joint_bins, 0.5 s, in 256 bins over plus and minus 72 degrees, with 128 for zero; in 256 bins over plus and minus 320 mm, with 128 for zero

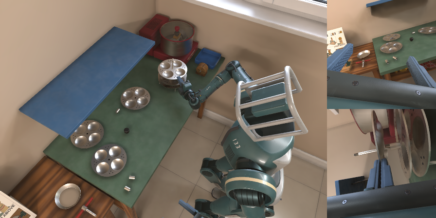R joints 45 69 -81 116 -27 -103 22, 459 -468 116, 63 -78 3, 2 -2 -100, 2. L joints -27 16 63 144 102 -65 118, 312 345 244, 90 -43 -7, -41 -80 -44, 110. Torso joints 327. Base. Camera 286 592 1242, 15 -58 -80, -97 -25 0

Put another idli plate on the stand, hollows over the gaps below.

126 126 127 124 126 129 131 47 128 128 128 128 128 128 128 255 128 128 128 128
